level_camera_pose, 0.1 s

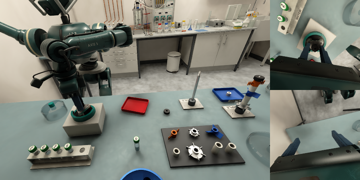R -812 120 551, 0 100 0, 100 0 2, 110. L -236 301 355, 1 100 0, -38 0 93, 34. Base. Camera 1203, -4 57 82, 100 7 0
R297530388500600500600500502110 L441575339501600500462500593034 B500500500

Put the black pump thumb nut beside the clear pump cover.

L441575339501600500505500600034
